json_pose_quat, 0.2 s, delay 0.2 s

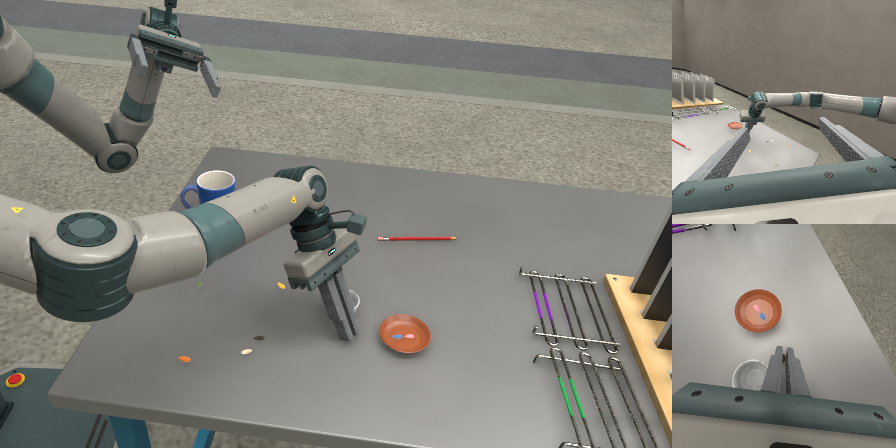R 799 -144 16, 35 -26 -90, -60 -80 0, 7. L 471 208 303, 37 -93 -9, -84 -37 38, 128. Camera 736 -791 703, 4 81 -58, 100 -1 6
{"right": {"position": [0.799, -0.144, 0.016], "rotation": [0.072, 0.925, -0.308, 0.212], "gripper": 0.007}, "left": {"position": [0.471, 0.208, 0.303], "rotation": [0.481, 0.680, -0.286, 0.473], "gripper": 0.128}}

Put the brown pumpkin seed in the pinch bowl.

{"right": {"position": [0.793, -0.136, 0.052], "rotation": [0.068, 0.931, -0.261, 0.245], "gripper": 0.006}}
